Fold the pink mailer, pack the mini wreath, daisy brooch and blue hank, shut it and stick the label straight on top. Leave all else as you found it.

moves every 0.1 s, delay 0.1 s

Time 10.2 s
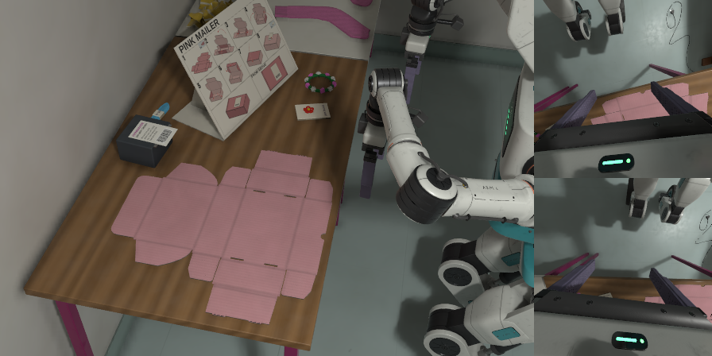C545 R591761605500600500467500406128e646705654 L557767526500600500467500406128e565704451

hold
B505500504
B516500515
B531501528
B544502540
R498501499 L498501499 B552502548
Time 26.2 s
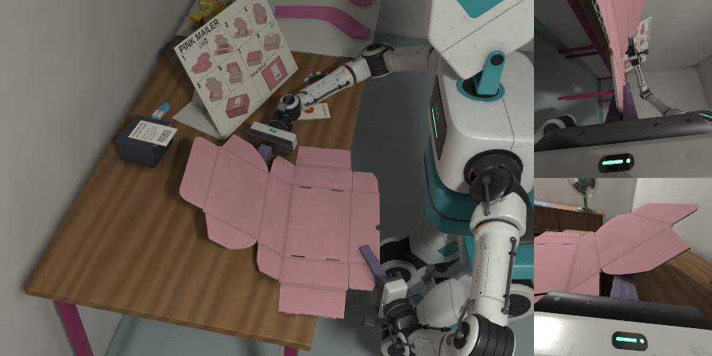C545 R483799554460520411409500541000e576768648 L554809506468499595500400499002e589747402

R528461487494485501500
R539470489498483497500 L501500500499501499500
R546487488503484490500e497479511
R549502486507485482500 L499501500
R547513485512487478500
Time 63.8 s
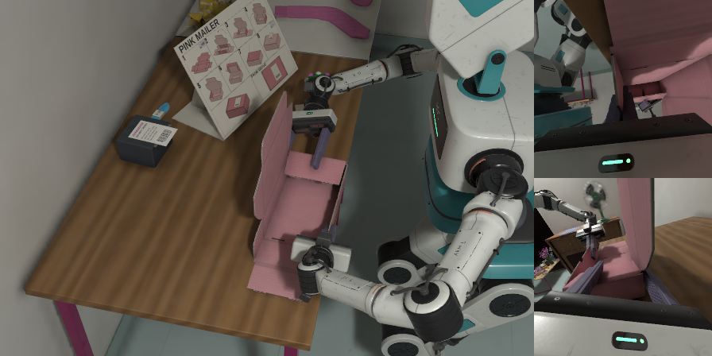C545 R515793561471525408414536537090e602775656 L534800515523544587404497526002e566735411

hold
hold
hold
hold
hold
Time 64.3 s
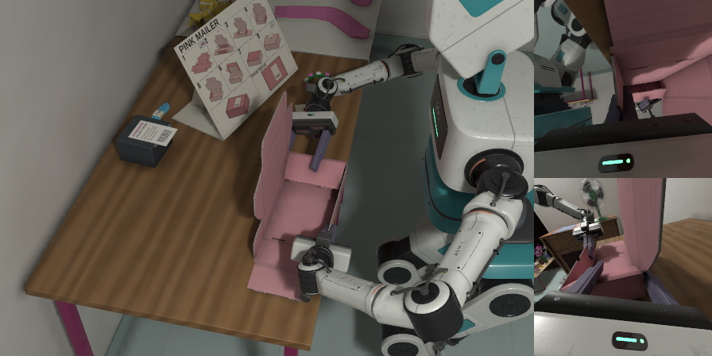C545 R514794560469526409414534539089e602775656 L534800515523544587404497526002e566735411

hold
hold
hold
hold
hold
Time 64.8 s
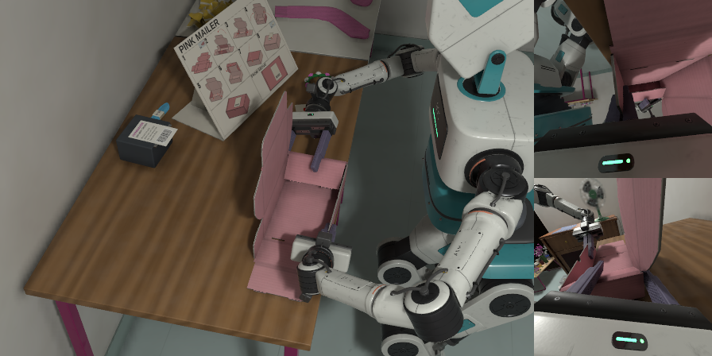C545 R515794560469526409414534539089e602775656 L534800515523544587404497526002e566735411

R506510497507498500500
R506510497512497500500
R505509498514496500500
R504507499516497499500
R502506503516505496500
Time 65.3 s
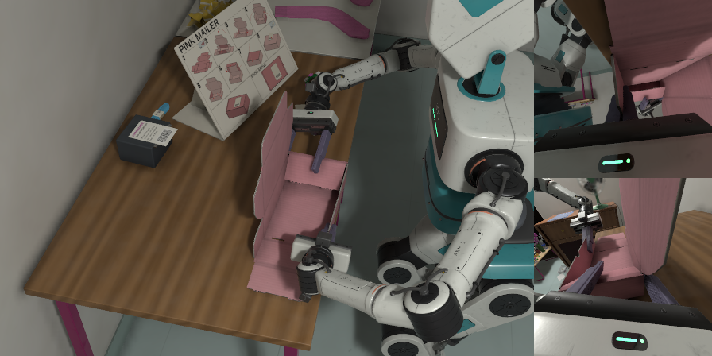C545 R515795560473539412413530540090e598770658 L534800515523543587404497527002e566735411

R500504507515513494503
R500501510515517493500
R501500511514519491500
R505500509512522488500
R510501507509524486495
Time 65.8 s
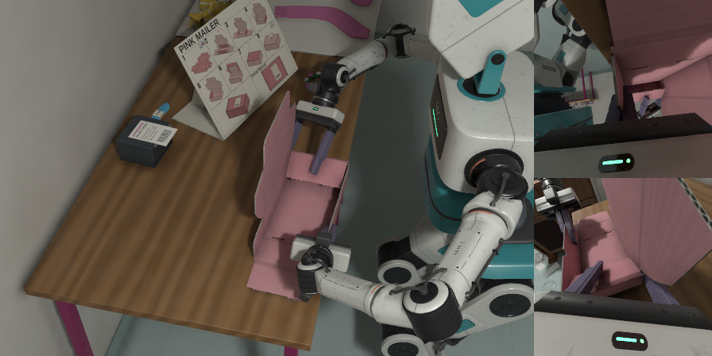C545 R516796564462565434429525566093e593761662 L534800515523544587404497527002e566735411

R513502504507524485500
R515503502505524485485
R515504498502524484500
R515505496500524484474
R514506496499524485500
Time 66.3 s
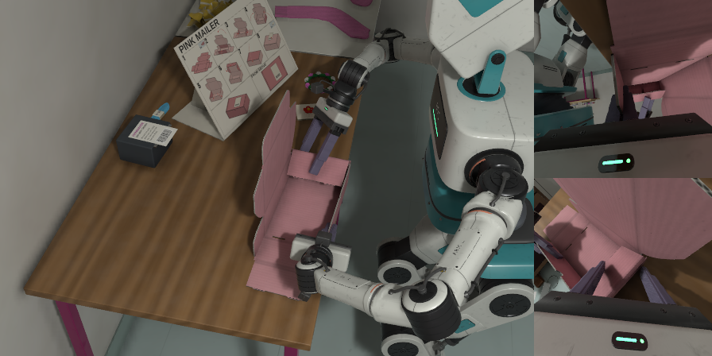C545 R522797566459582461474530592078e583763656 L535800516524544587404498528002e566735412

R514506495499523485491
R513505495500519487500
R511506495502515489490
R507506496507509492500
R503504495510503494491e473490479
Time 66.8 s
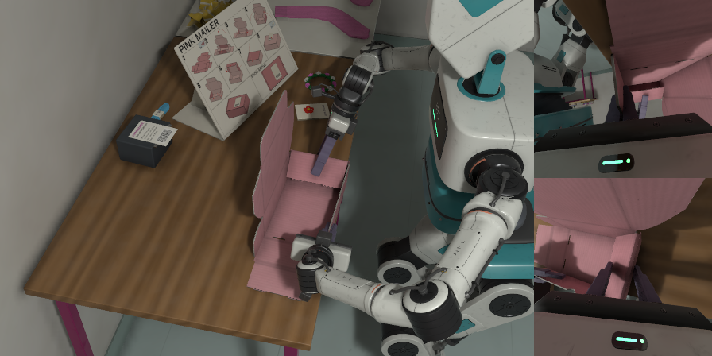C545 R528798564467591476520531593048e572766645 L535800516524544587404498527002e566735411

R500504496512500496500e473482482
R500505495512499496494e475481482
R501508496512499496500e478481482
R502511497510499496491e482483484
R502516498506499497500e490487492
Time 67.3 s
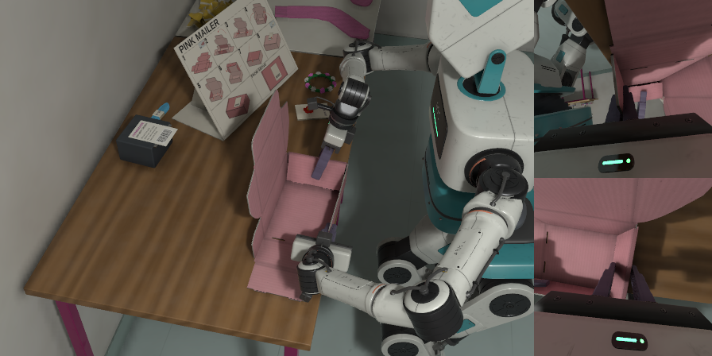C545 R529801564473596500525507597035e558758634 L534800515523544587404498527002e566735411

R502519497502498498490e497492500
R501514499499498498490e501494505
R502512498499498498490e501495505
R502511499499498498490e501496504
R502510499499498498491e501497503
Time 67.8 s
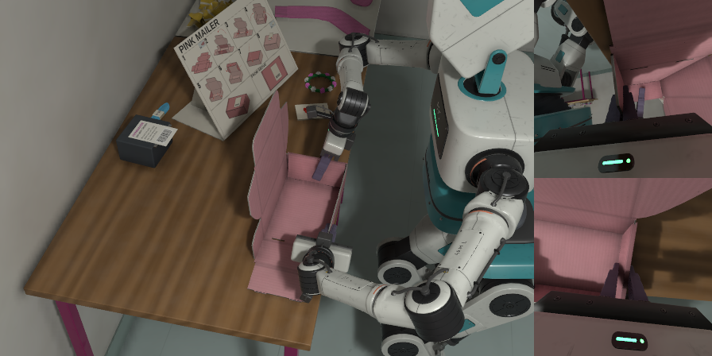C545 R529803565474596507525500597018e555751634 L534800515522544587403497526002e566735411

R502510499500498498492e501500502
R502508498500498498494e500501500
hold
R501506497
hold
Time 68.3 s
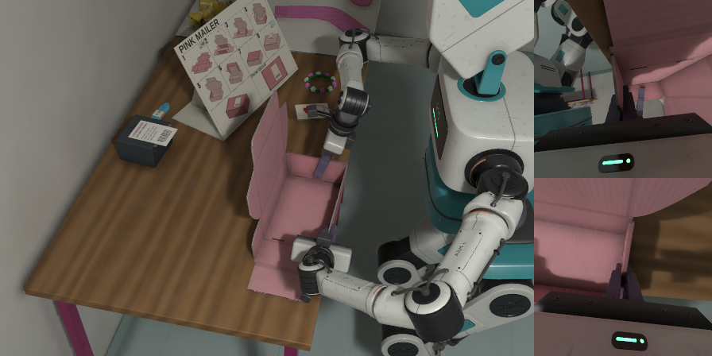C545 R529804566474596508526499597009e555749635 L534800515522544587403498526002e567735411

R501506497499498498497
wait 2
R502510498499499498500 L499506501501499499523
R503515499499500498500
R503520499
R503524499 L498501500
R503527499 L496496492500499500500
R503528499 L494492483
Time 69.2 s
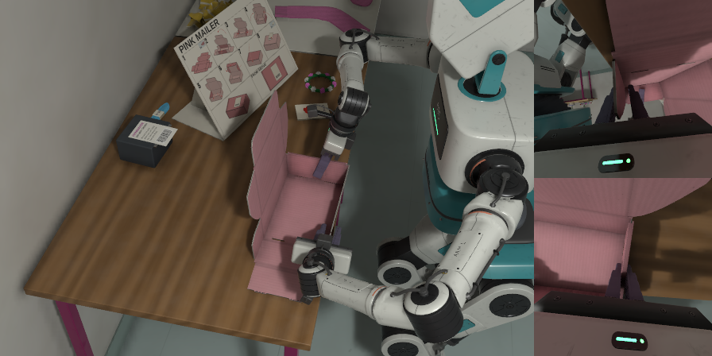C545 R529804566474596508526500596009e556749635 L534802515522543588403498525025e566736411

L491485469
R503524499 L487479457
L486476451
R503522499 L487476452501502502494
L494480466502508514500
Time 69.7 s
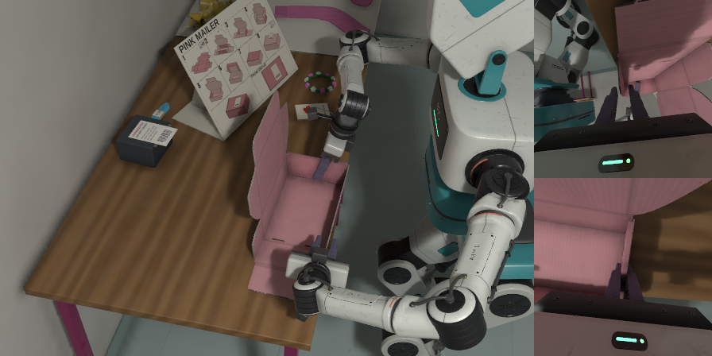C545 R529806566474596508526499596009e556750635 L530792496521543588403498524025e576732406

L501485482502515526487
L505492493503519532500
L506498498503520533495e507497496
R503520499 L507505501503520533500e505497498
L507511501504521533495
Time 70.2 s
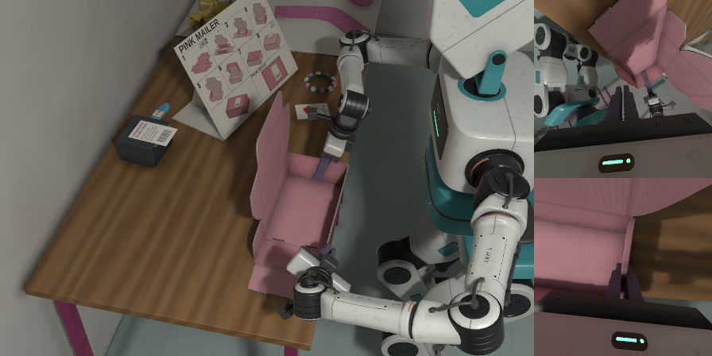C545 R529806566474596508526499596009e556750635 L531785486522550584425454547005e582731403

L507519500504522532500
L507525500503522532500
L507529501503522531500
R503519499 L505531502503521529500
L499528510502515521500
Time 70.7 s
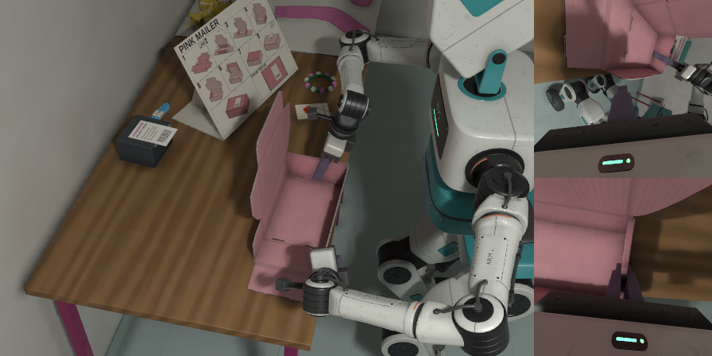C545 R529806566474596508526499596009e556750635 L535796486522558578490422562000e584732402

L492521516501509511500
L482512511500504505500
L474504504e479501510
L473500506e476498512
R503518499 L474500513e477500513
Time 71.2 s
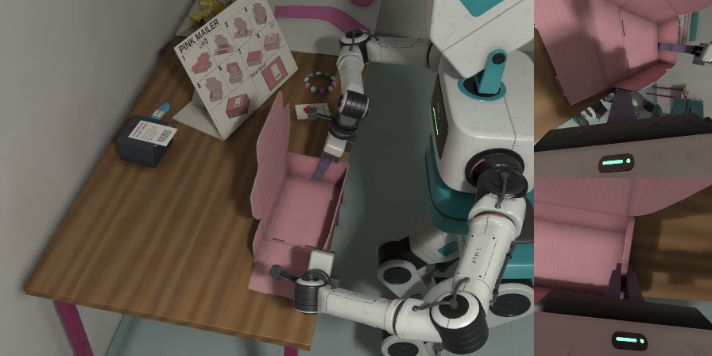C545 R529806566474596508526499596009e556750635 L529805491522562576517421559000e575735406

L478500521e479502513
L484500528
L485500533
L487501536
L497501532
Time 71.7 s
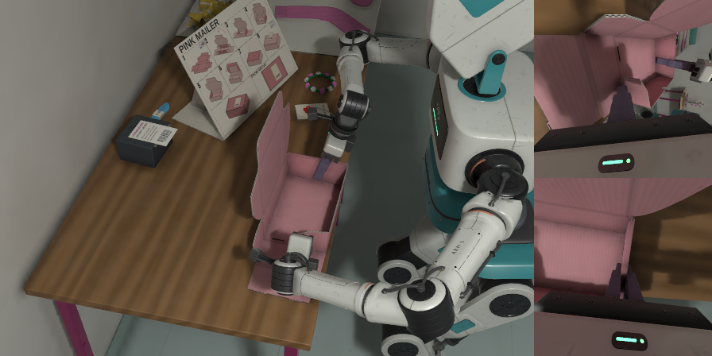C545 R529806566474596508526499596009e556750635 L519805503522562576517421559000e562735414

R503517499 L508501527
L516501520
L520501513
L520502509
L518502507
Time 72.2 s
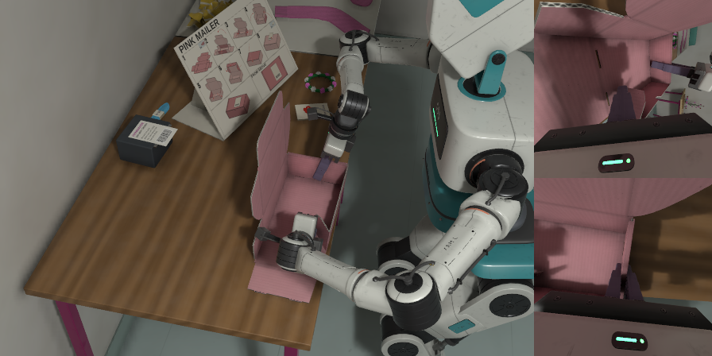C545 R529806566474596508526500596009e556750635 L524805517521562576517422560000e559736417

R503516499 L513501505
L506501504e500498500
L491500502501499501500e496497503
R503515499 L475499501501497502500
L459499497501495503500
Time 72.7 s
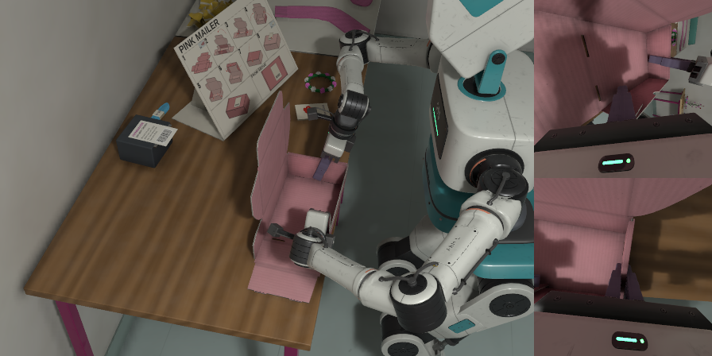C545 R529806566474596508526500596009e556750635 L528805519520562576517421559000e560735416

L450498490501495504500
R503514499 L456500474
L465501459
L469501452
L469502454
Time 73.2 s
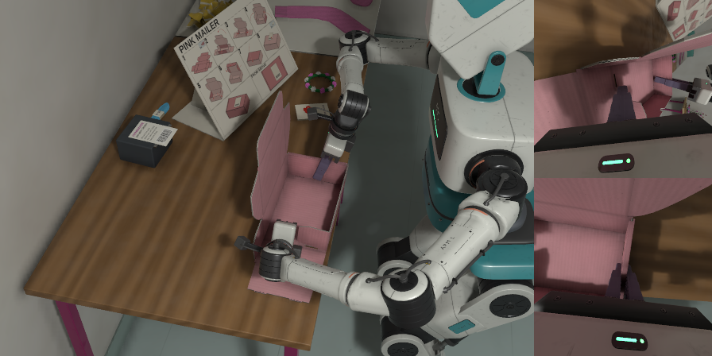C545 R529806566474596508526500596009e556750635 L506804508513561578517421559000e557737419

R503513499 L465502466500498501500
L461503482500496502500e482504518
L460504501499495504500
R503512499 L465504518499494505500
L481503528500495504500
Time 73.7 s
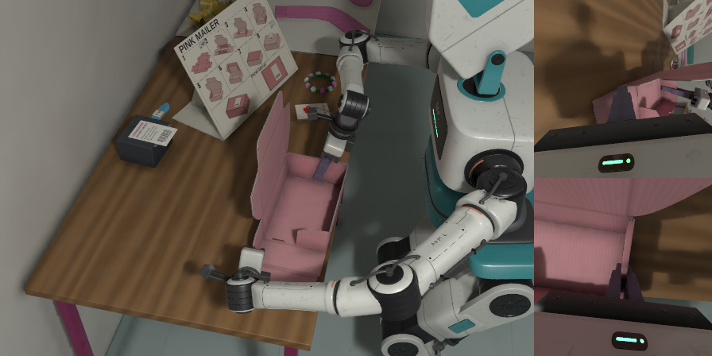C545 R529806566474596508526500596009e556750635 L486805494507561579517421560000e551739426

L500503532
L518502524
R500511496 L530501513
L529499492
R501511498 L530498493
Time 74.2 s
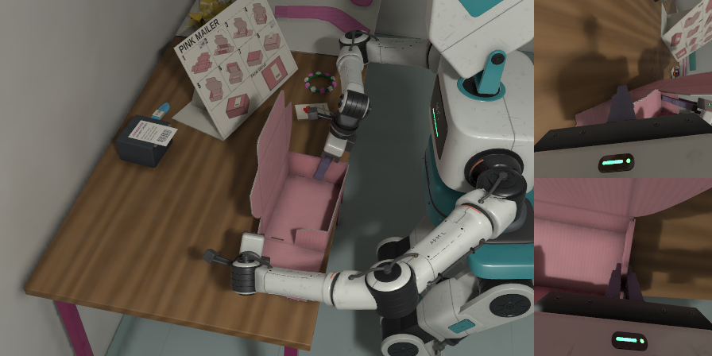C545 R530806567474596508527499596009e556750635 L487805503501562579517422560000e552739424

L529497503
L528498515
L525499524e505492495
L522500528e501494499
R501510500 L518501530e496497503
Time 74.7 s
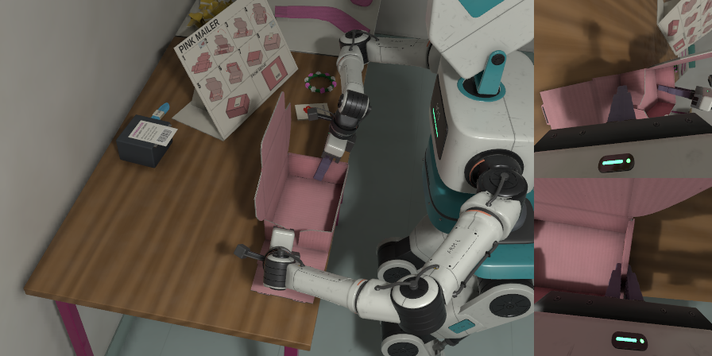C545 R530806566474596507525500597009e556750636 L503803507501562579517422560000e561735415

L513502530
L501503527
L490503522
L486504517
L486503512
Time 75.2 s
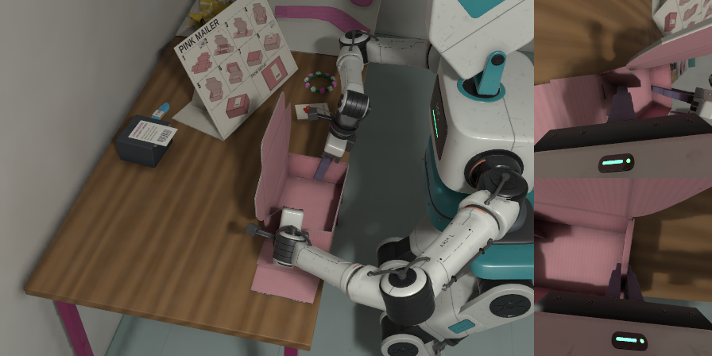C545 R530806566474596507525500597009e556750635 L507804522502561579517422560000e555735420

L491502506
hold
hold
hold
hold
L498501500
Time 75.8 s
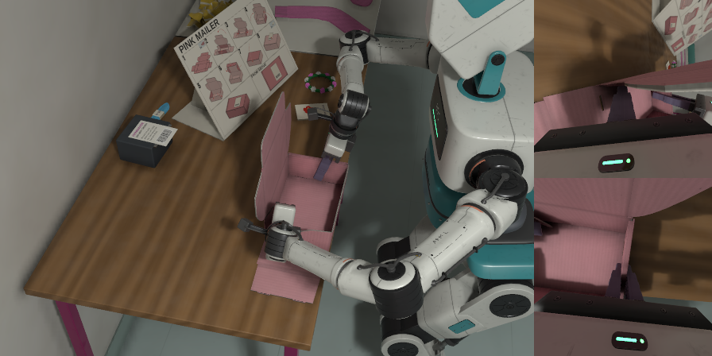C545 R530806566474596507525500597009e556750636 L503805526502561579517422560000e552736424

L497501500
hold
hold
hold
R501509500 L497502502
L496502502500501499500
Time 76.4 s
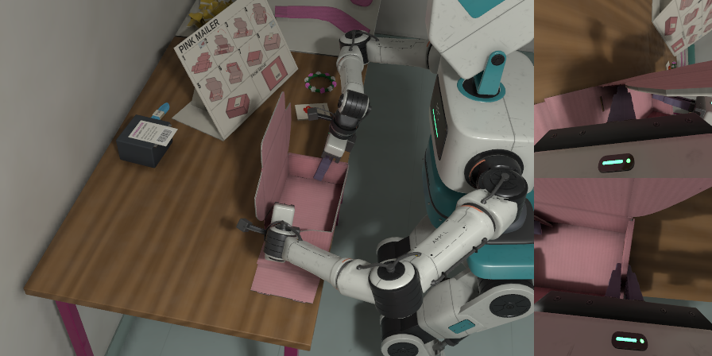C545 R530806566474596507525500597009e556750635 L503805526502561579517422560000e552736424

L506500494499506495500
L516497483499512492500
L511494465500513497500
L501492450502511505500
R501508500 L495491443503509511500
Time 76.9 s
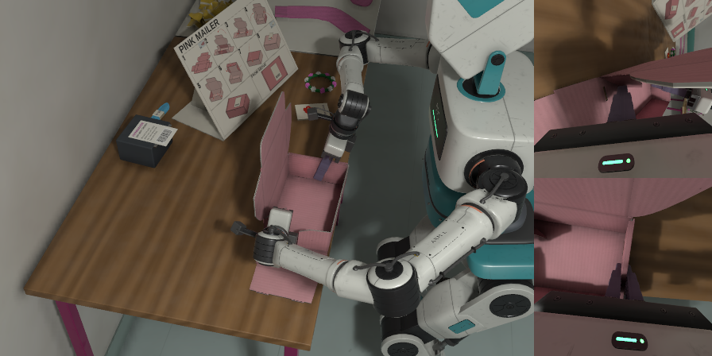C545 R530806566474596507526500597009e556750635 L506803518516561577521421558000e552737424

L496490444505509517500
L509489449508511525500e539498469
R501507500 L525490455509514532500e551495465
R501504500 L531490459510515536500
R501500500 L532492462511515536500
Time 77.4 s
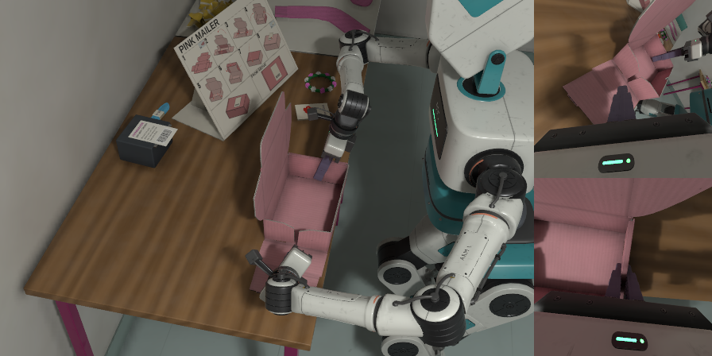C545 R530806566474596507526500597009e556750635 L511797488508558581562433541000e572736408

R501495500 L529497464511516535500
R500489500 L525504468510516535500
R499485499e497485502 L517513475509514532500
R500485499e496478502 L511521483508511526500
R500488499e497484501 L504524494505507516500
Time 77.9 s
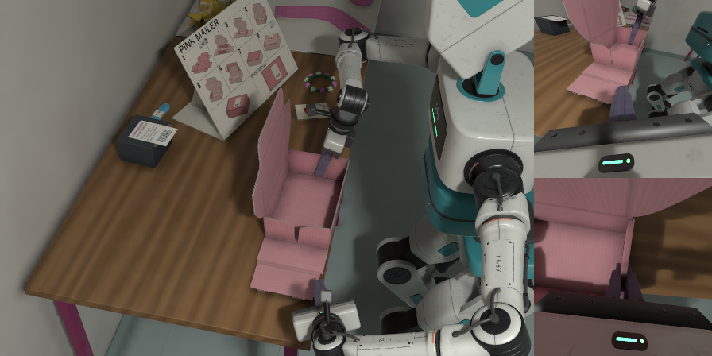C545 R530802566476597507526499597009e555747635 L525798469498542591598484510000e593735400

R500492500 L498521502502504508500
R499495500 L497512503
R500499500
hold
hold
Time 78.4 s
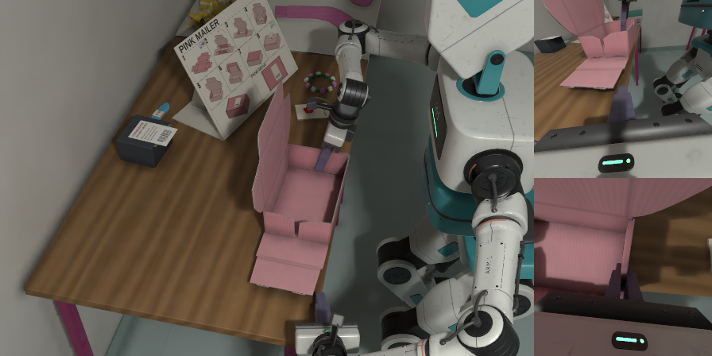C545 R530798566476597507526499597009e554742636 L525806468498537593600500502000e589739401

hold
hold
L501500500
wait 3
R500494500e500493502
R500489500e499489501 L500500502
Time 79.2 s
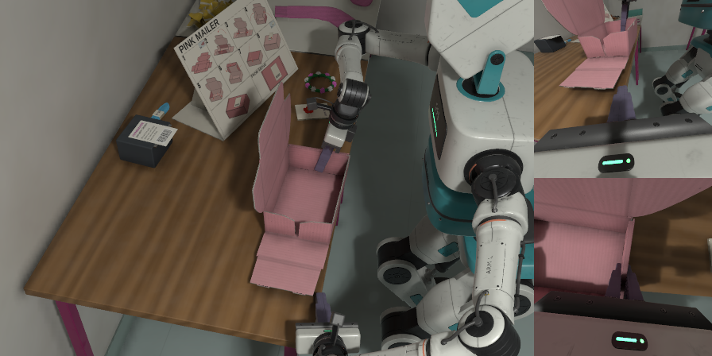C545 R530798566476597507526499597009e554742635 L526806468498538593600499502000e589739401

R500492500e499491500 L501500509
R500497500 L501500519
L502499530
R499500500499500501500 L502499537500499500500
R500505500 L499497537499496495500
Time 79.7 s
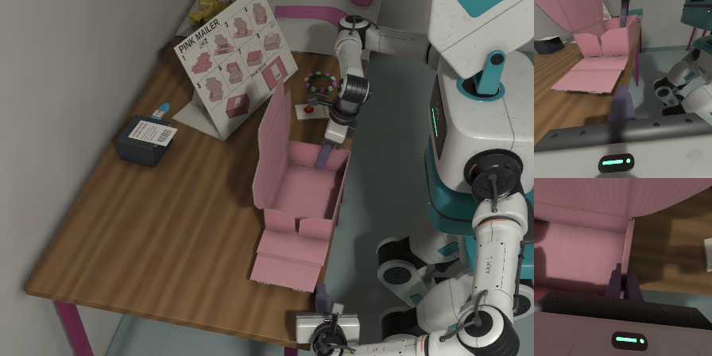C545 R530795566476597507526499597009e554739636 L526806476498538593600499502000e589739401

R500510500e501498501 L496493533499493489500
R500514499 L492489526498489482500
R500517499 L489487519497486477510
R501519500 L488487516497486475509
R502518500 L489488516497486475518
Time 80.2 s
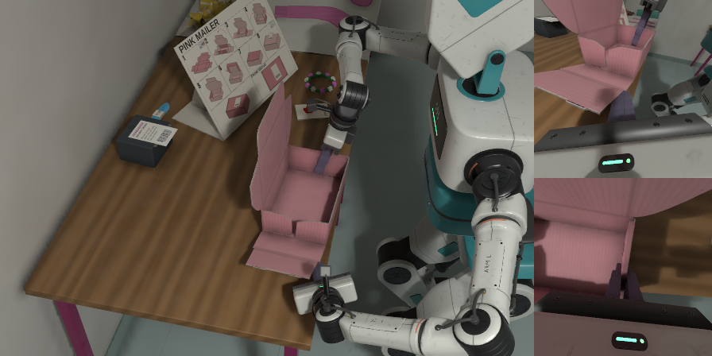C545 R530801566476597506527501596009e555740637 L523802492494542591595474519000e587738401

R503516499 L489488515497485475500e489492503
R502514500 L489488512497485475522
L490489509497485475500
R503508500 L490490508497485474526
L492491508497485475500
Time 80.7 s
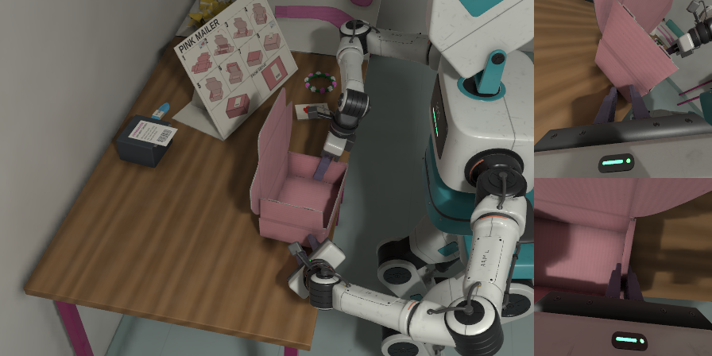C545 R529806566474596505527502596009e555743637 L518796499492551585564437544032e582734403

L494492509497486477510
L496493512496487480500
R503508499503497497500 L499493519494488483500
L504499524489493491500
L507504527483498499500
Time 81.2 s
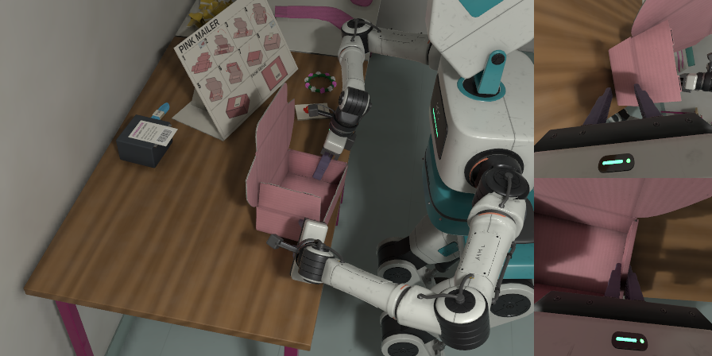C545 R529806567473596503528505596010e557743640 L514792503493562578521424562052e576730405

L508508527482500503500e472473519
L509510527483501504500e471473521
L509511525484501503500
L509511525485501503500
R499501500499500500500 L499500501502500499500
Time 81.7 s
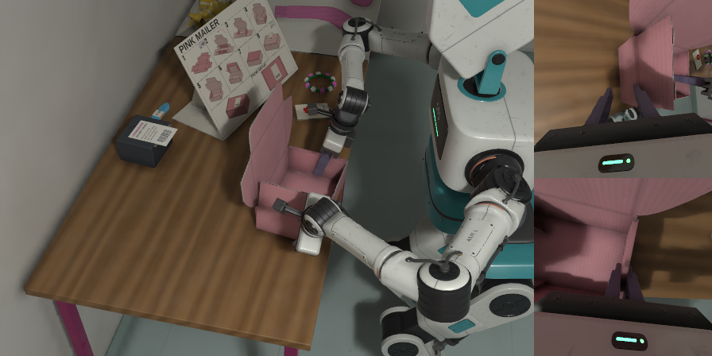C545 R530806571475596509530498595010e557743640 L515794505487584552522451584048e567718412

hold
L497502501504499499495
L501500505501500500500
hold
R501501496500497500500 L499500503502501500504
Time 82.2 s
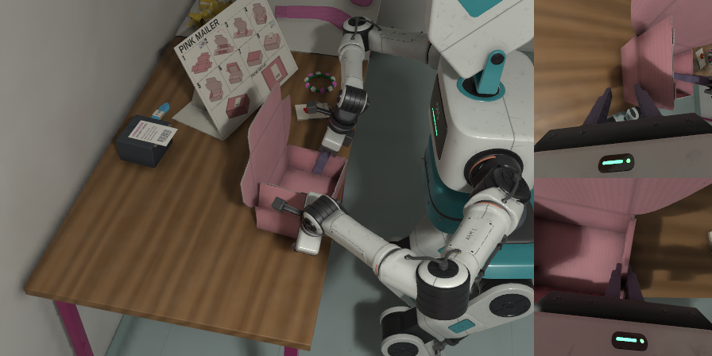C545 R530806572475596509532500595009e558743641 L515794505488584553522450584049e567719411

R501502496 L496497503506503498500
R501504496 L492493503511504497500
R501505497 L489488503515505496500
L488483506517505496500
L489478512519502495500
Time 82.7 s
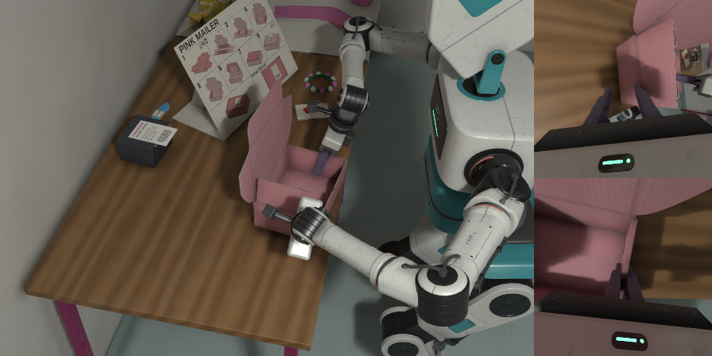C545 R529806571473596506532503595010e558743642 L512791505495576565525438575052e568723411

R503506503 L493479519517500495500
L501487525511500498500
L507503524502500500500
L508511523495500502500
R502505500502499499497 L507516518489500504500
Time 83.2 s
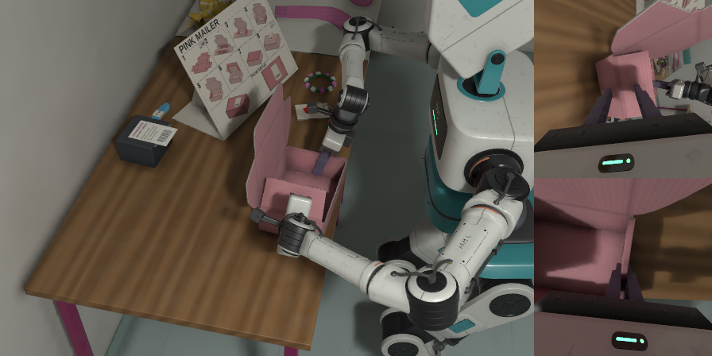C545 R529806571474596507530501595009e558743641 L510785515501562579522423560053e564727413

R502505500502499499497 L504518511485500505500e484478516
L504517508485500505500
L503516505487500504500
L503513503491501502500
L503510502496501501500
